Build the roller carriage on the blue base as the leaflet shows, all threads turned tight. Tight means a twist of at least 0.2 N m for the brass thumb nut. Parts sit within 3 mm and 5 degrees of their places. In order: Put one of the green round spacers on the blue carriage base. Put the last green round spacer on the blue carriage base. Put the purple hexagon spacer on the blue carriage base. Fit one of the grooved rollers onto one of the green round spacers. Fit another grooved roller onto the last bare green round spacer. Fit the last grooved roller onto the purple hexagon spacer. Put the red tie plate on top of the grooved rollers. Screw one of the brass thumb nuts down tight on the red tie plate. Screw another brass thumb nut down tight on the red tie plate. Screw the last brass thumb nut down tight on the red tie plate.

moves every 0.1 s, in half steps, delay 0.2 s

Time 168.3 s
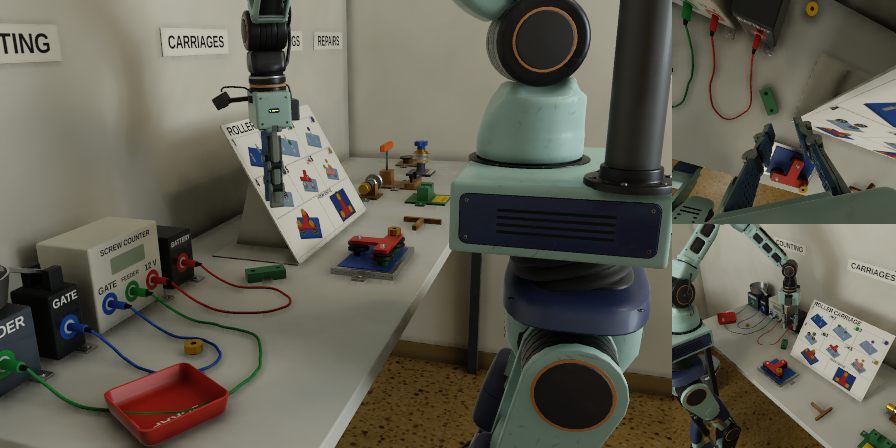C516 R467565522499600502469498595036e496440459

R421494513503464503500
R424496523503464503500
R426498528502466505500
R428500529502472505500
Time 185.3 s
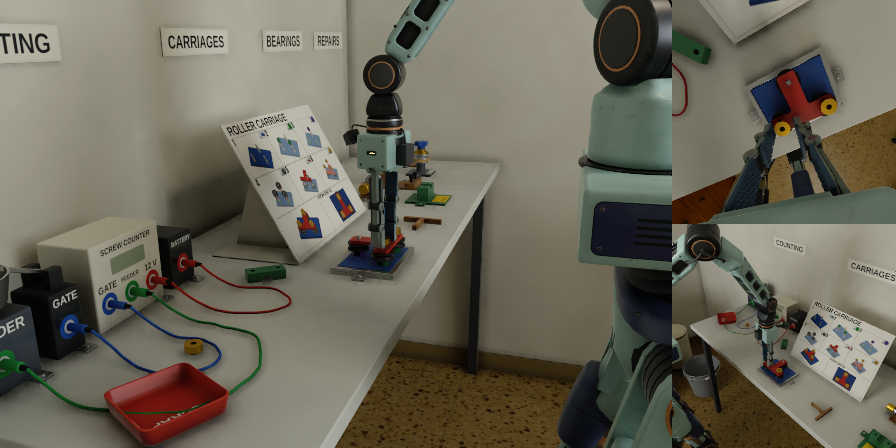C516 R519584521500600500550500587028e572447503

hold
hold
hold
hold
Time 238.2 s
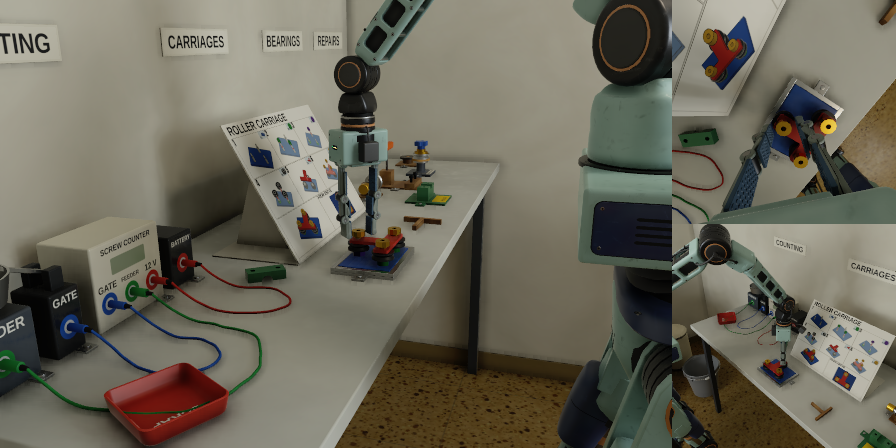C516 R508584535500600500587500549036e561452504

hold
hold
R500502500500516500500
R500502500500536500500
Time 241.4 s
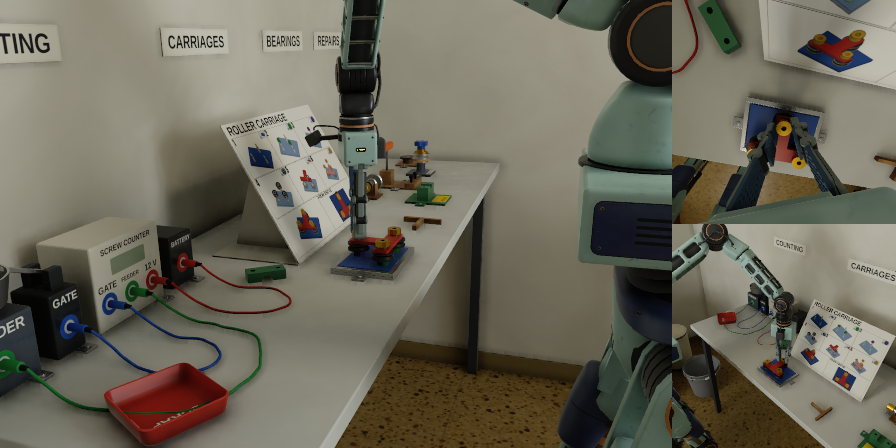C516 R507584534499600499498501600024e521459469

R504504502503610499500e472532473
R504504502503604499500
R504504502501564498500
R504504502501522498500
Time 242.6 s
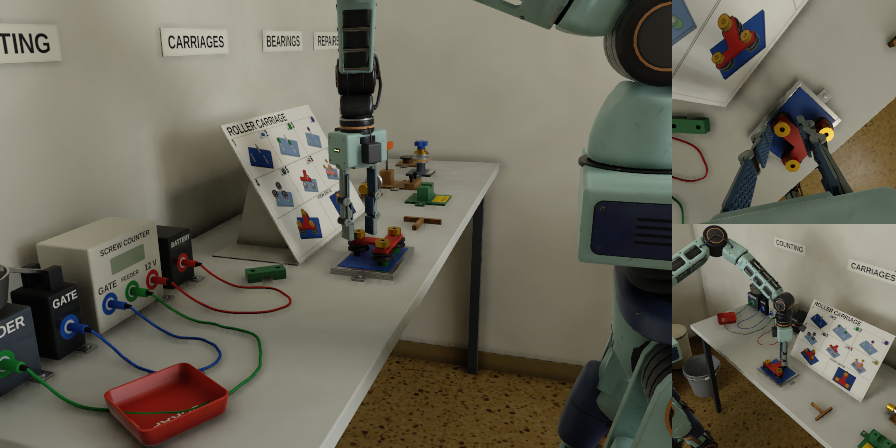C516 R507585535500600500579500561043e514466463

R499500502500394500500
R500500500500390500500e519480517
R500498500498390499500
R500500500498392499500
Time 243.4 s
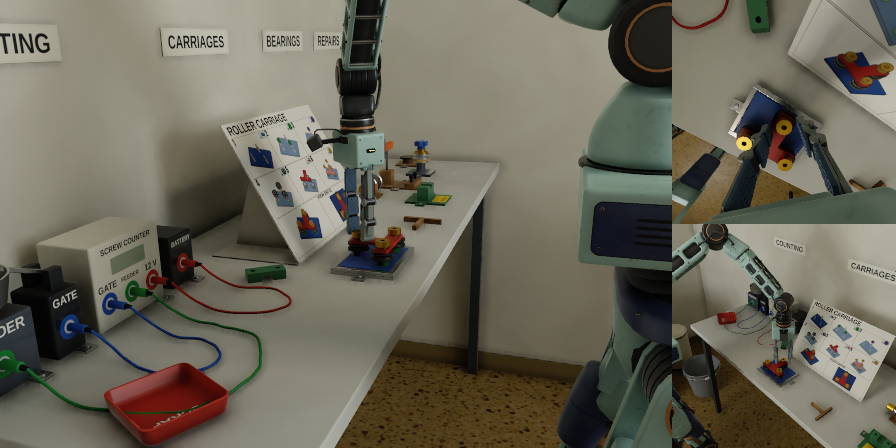C516 R507585535500600500445500584044e523457471

R500500500498390499500
R500500500498392499500
R499500502498392499500
R500500500498392499500
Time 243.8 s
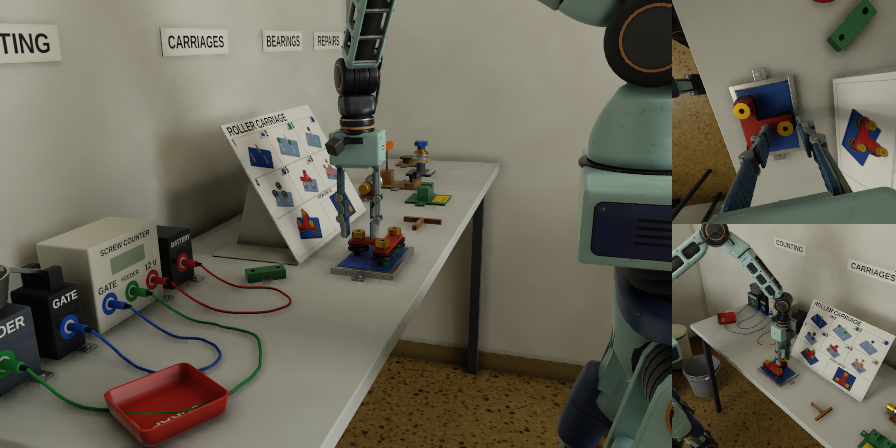C516 R507585535500600500401500517044e529453477

R500500500499390502500
R500500500499392502500
R500500500500394500500e525494523
R498500499498392499500
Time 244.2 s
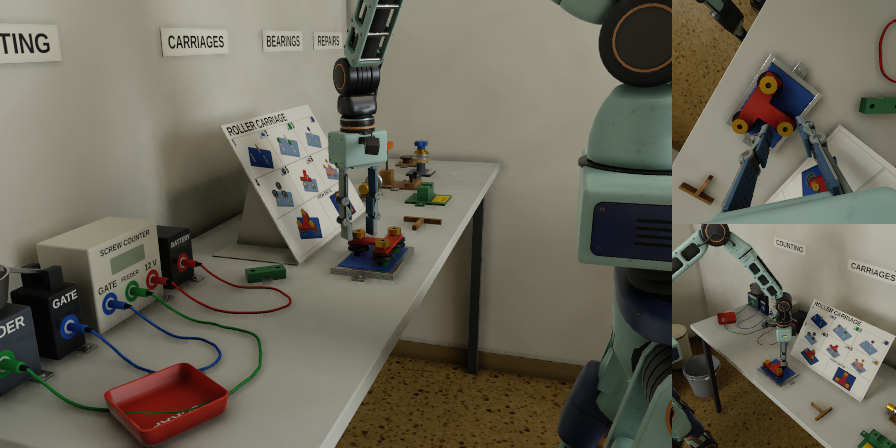C516 R508585535500600500421500439044e536451483

R500500500498390499500
R502500501500392500500
R500498500500392500500
R498498499500392500500
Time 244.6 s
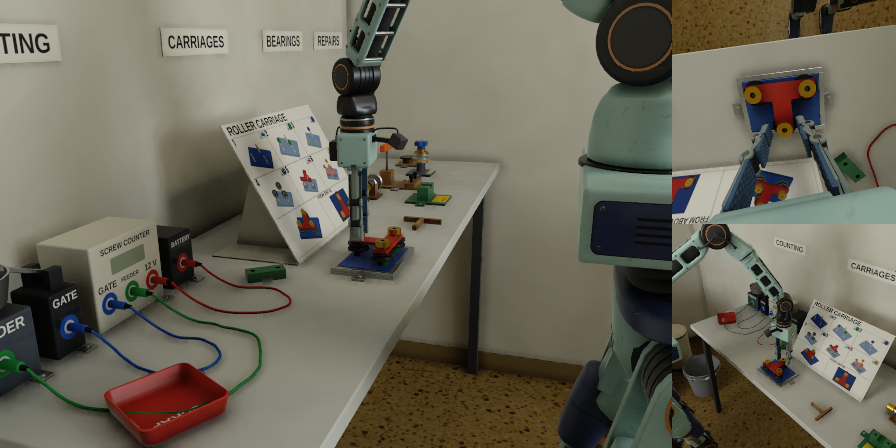C516 R508585535500600500490500401043e542450489

R498500499499392502500
R500502500499392502500
R500500500500392500500
R500500500500392500500e527506520
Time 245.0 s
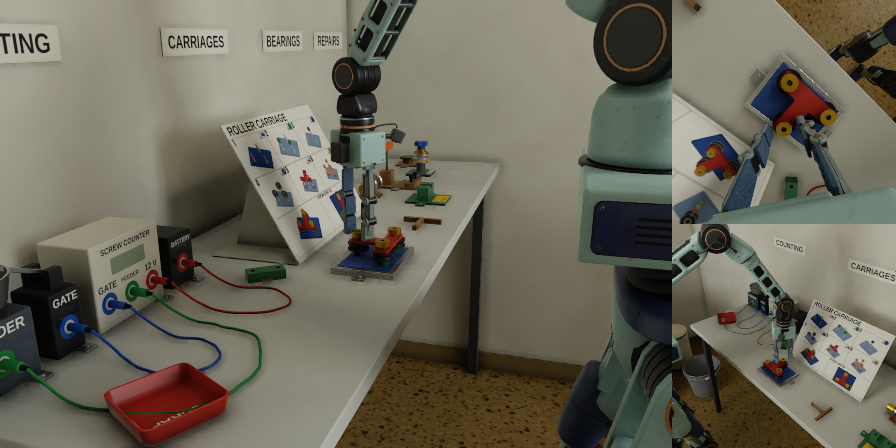C516 R508585535500600500565500424043e549449495

R501500498500392500500
R501500498500392500500
R500500500499390502500
R500500500499398502470
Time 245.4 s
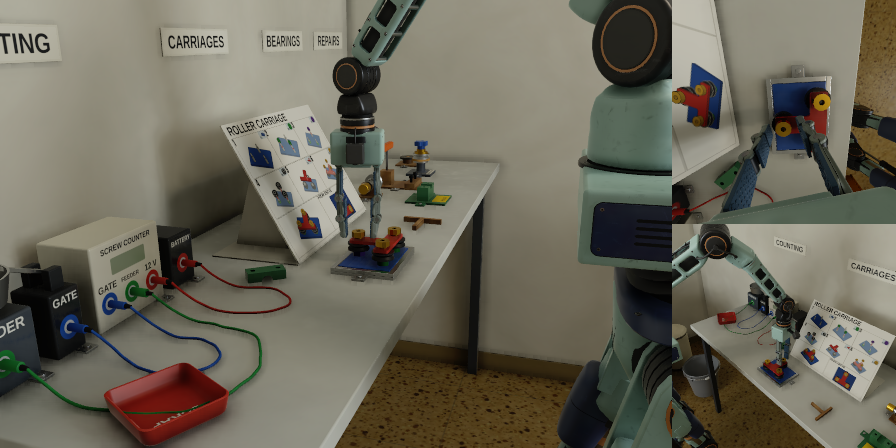C516 R508585535500600500600500496043e555451499

R499500502500434500500
R498500499500472500500
R500500500500492500500
hold
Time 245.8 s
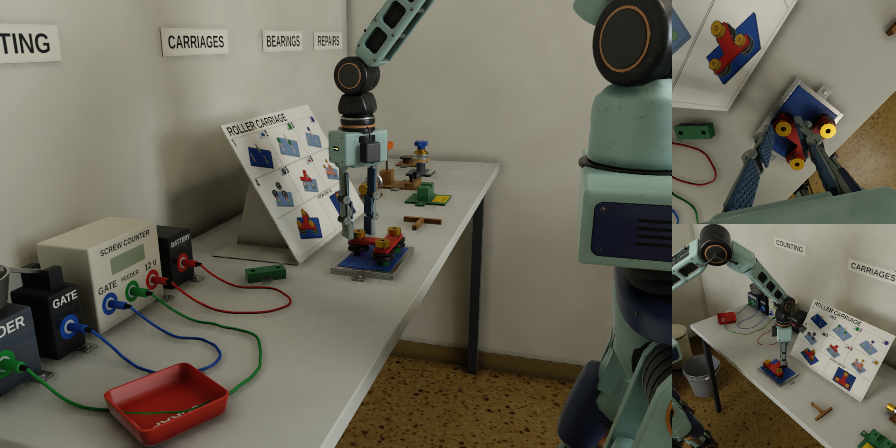C516 R508585536500600500584500554031e561453504

hold
hold
hold
R501500498500516500500
R501500498500536500500
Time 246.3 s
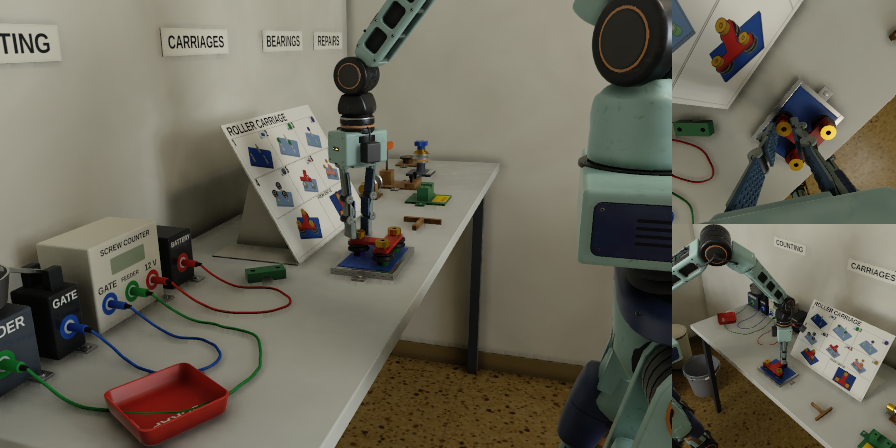C516 R508585535500600500583500555024e562453505

R503500499500564500500
R503500499500590500500
R502500501500602500500
R502500501498602499500
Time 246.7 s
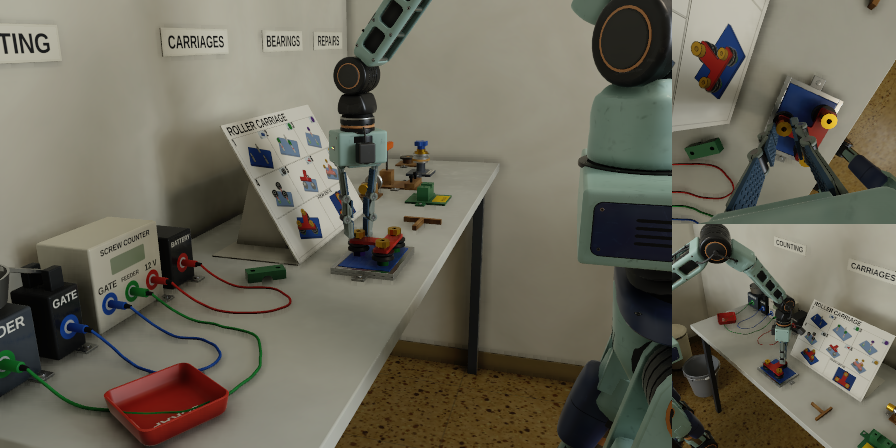C516 R508585535500600500597500523024e559452503

R502500501498604499500
R502500501501604498500
R502500501501604498500
R502500501501604498500
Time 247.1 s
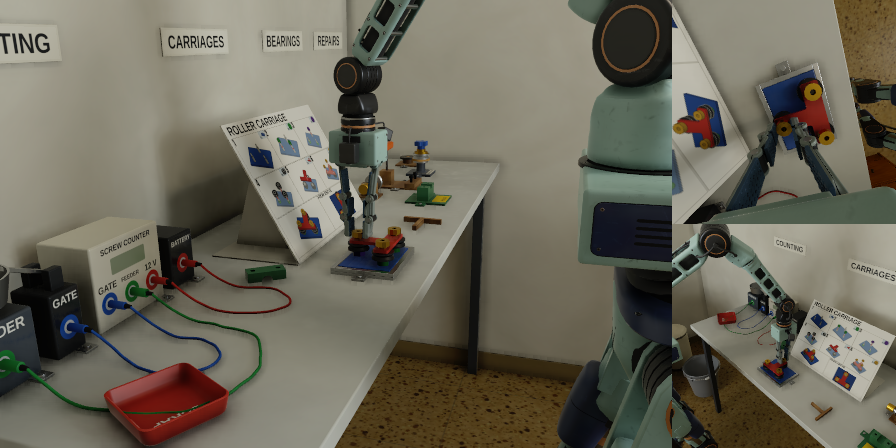C516 R508585535499600500585500448024e554450498

R502502501499602497500
R502502501499604497500
R502502501501604498500
R502502501501602498500
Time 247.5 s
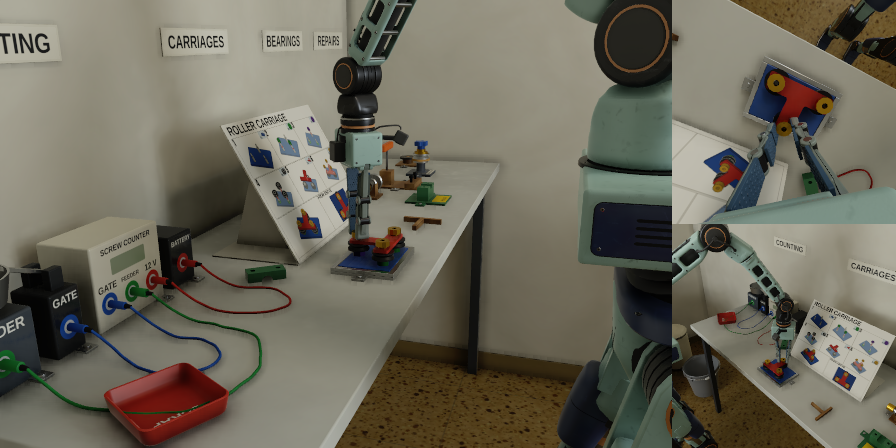C516 R508585535499600500524500403024e547449493

R504502502501604498500
R504502502501604498500
R504502502501604498500
R504500502501602498500
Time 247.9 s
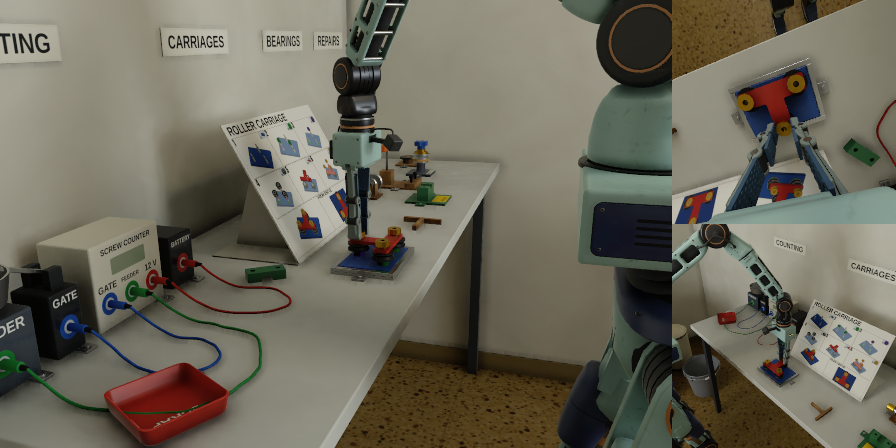C516 R507585535500600500448500414024e541450487

R504500502501604498500
R504500502501604498500
R504500502501604498500
R504500502501604498500e463516470
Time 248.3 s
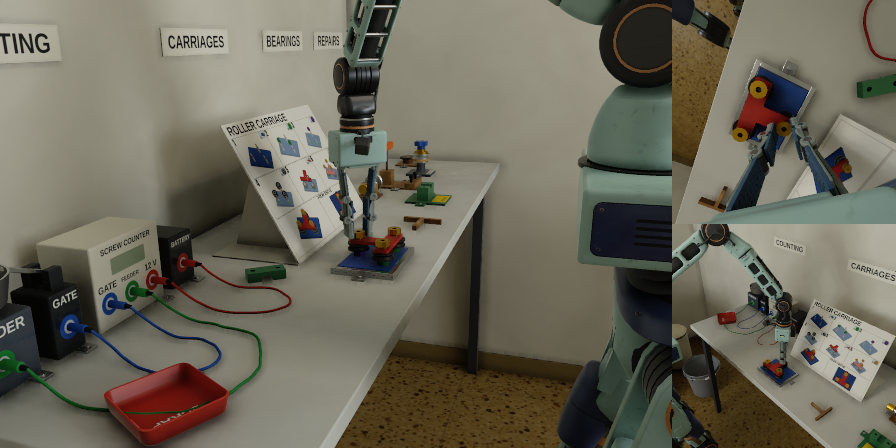C516 R507585535500600500403499475024e534451482

R506500502501604498500
R506500502503604499500
R506500502503602499500
R506500502501602498500
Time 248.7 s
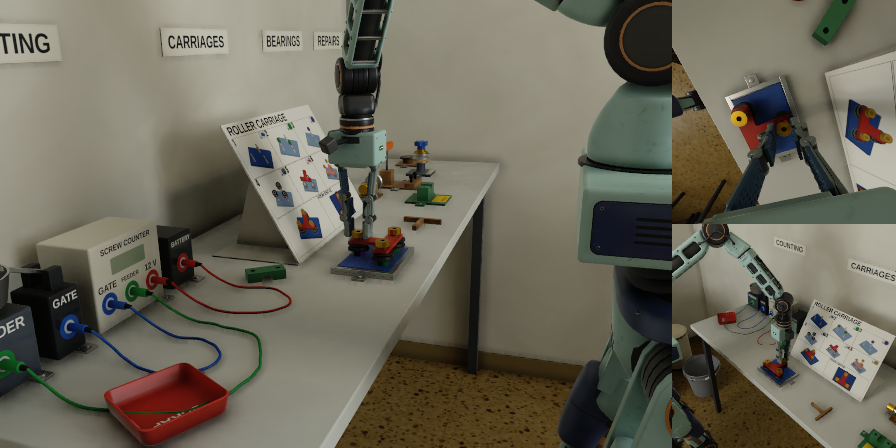C516 R507585535499600499414500551024e528454476

R506500502501604498500
R506500502501604498500
R506500502501604498500
R506500502503604497500
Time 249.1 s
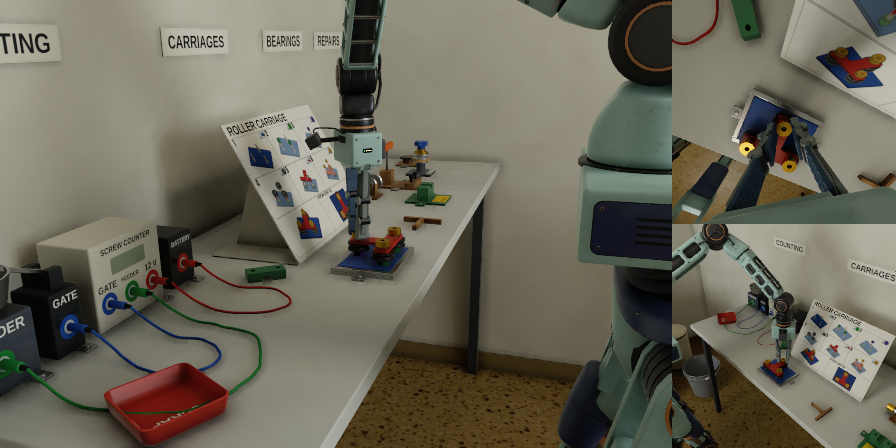C516 R507585534499600499473500596024e522458471

R506500502503604497500
R506500502503600499500
R506500502501586498500
R504500502501564498500
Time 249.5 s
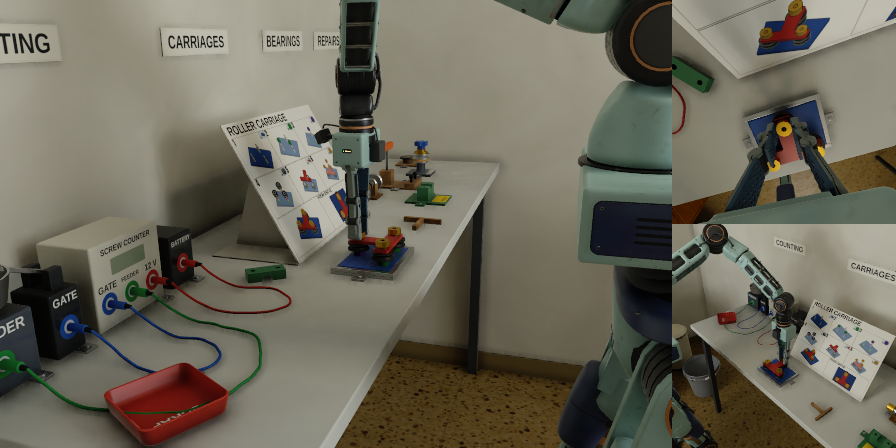C516 R507585534499600500549501587024e517462466

R504500500501544498500
R504500500503530499500e490512487
R504500502501516498500
hold
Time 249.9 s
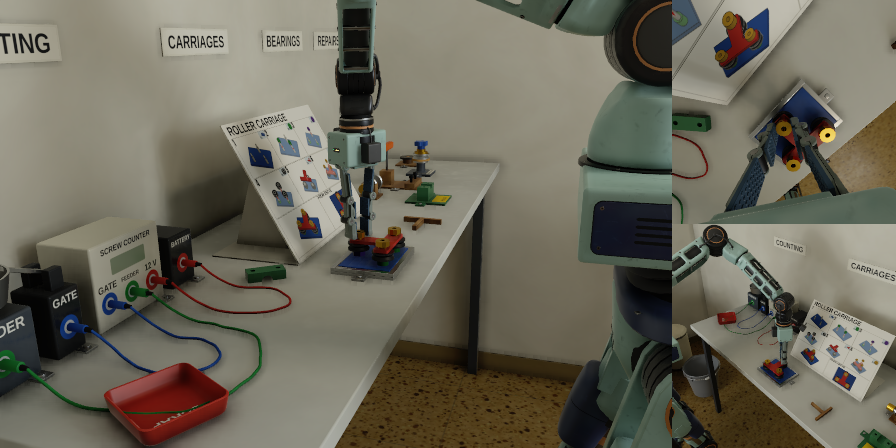C516 R507585534499600500580501559025e515465463

hold
R504500502503502499515
hold
R502500501500500500500
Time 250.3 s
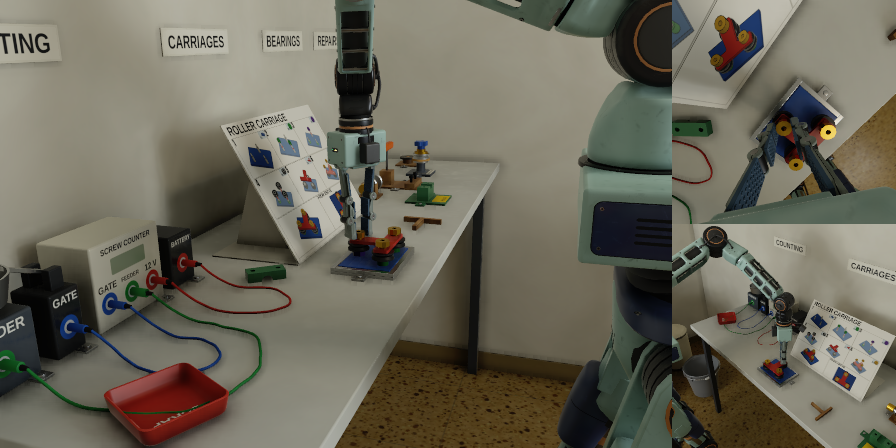C516 R507585534500600499583500556025e514467462

hold
hold
R501490498500498500500
R500478500500494500500
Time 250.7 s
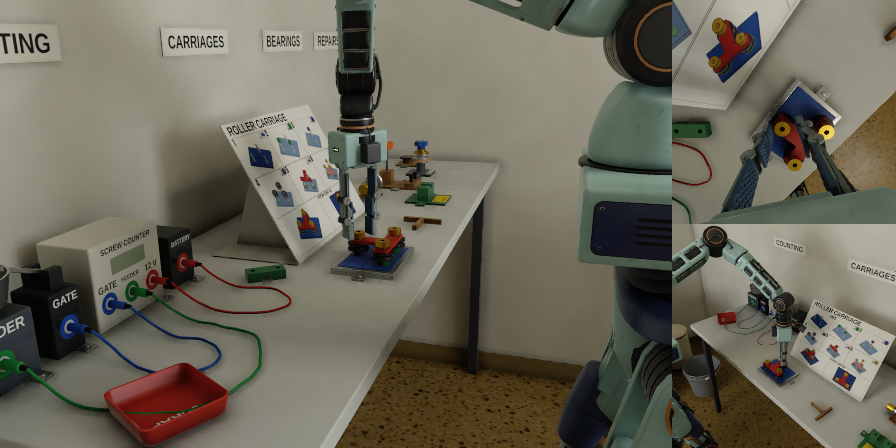C516 R507585535500600500583500555040e514467462

R500460500500486500500
R500446500500478500540
R500430500500472500500
R498426499498470499500
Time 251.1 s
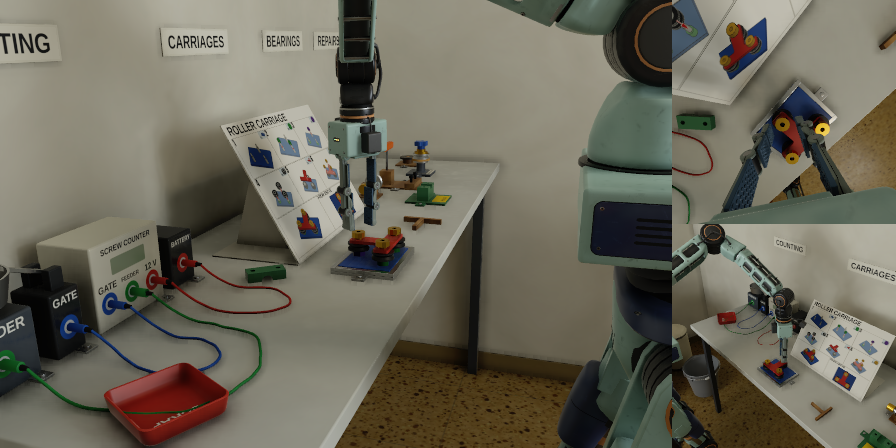C516 R507578535500600500579500561040e515463461

R497428501499472497500
R500438500499474497500
R500456500500482500500
R499470502500492500500
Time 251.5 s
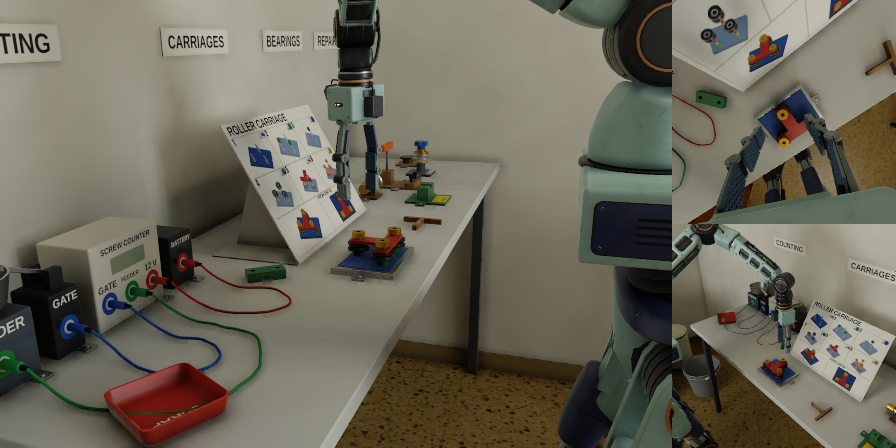C516 R507563535500600500564500577078e520454458

R500486500
hold
R500500500
hold
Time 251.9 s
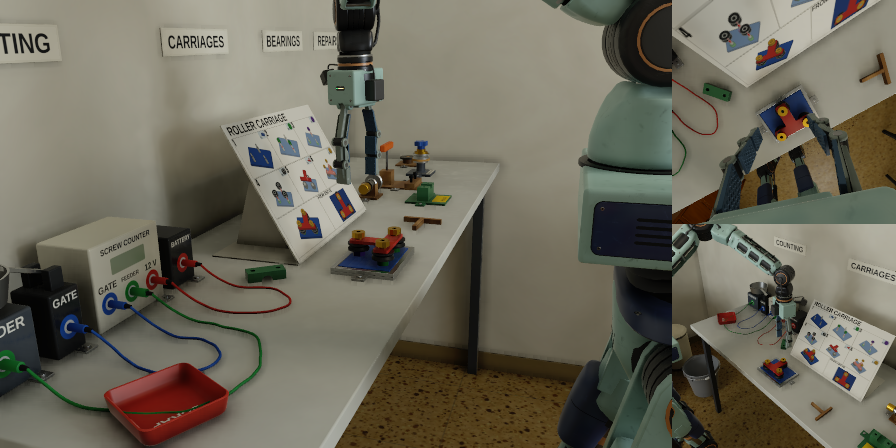C516 R507558534500600500560500580080e522450457

hold
hold
hold
R497500501
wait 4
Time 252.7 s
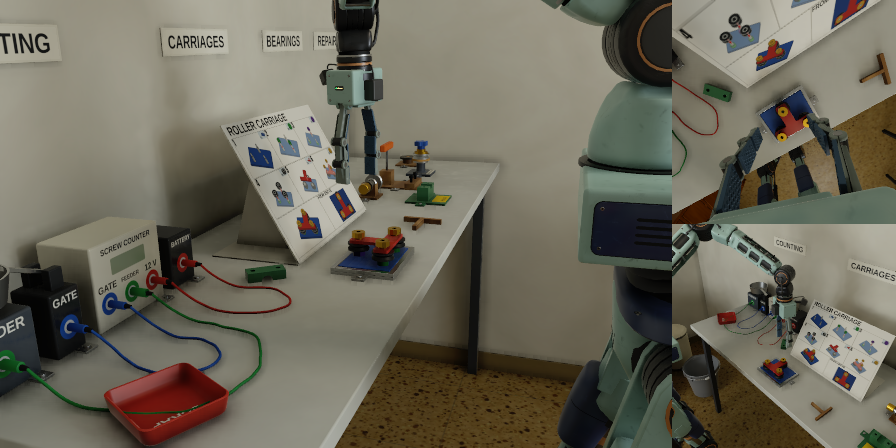C516 R507558535500600500560500580080e522450457

hold
hold
hold
hold
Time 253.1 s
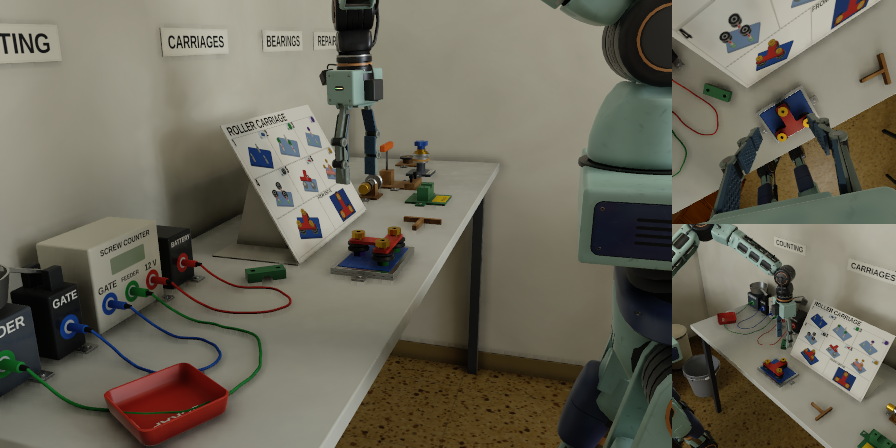C516 R507558535500600500560500580080e522450457

hold
hold
hold
hold
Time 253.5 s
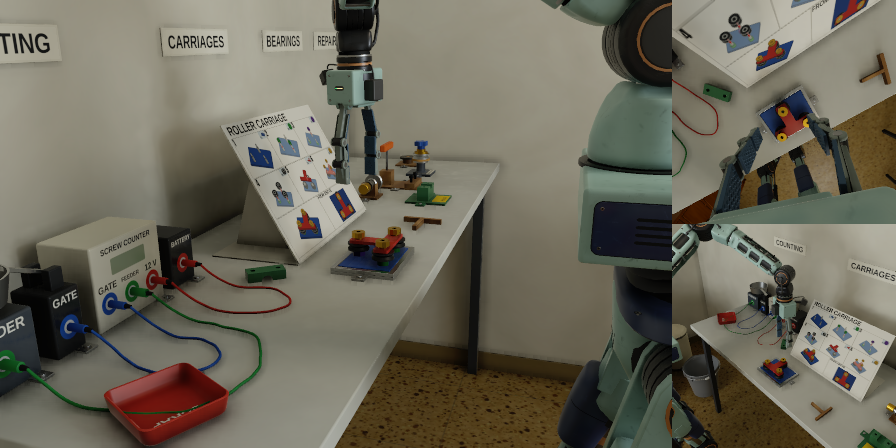C516 R507558535500600500560500580080e522450457

done
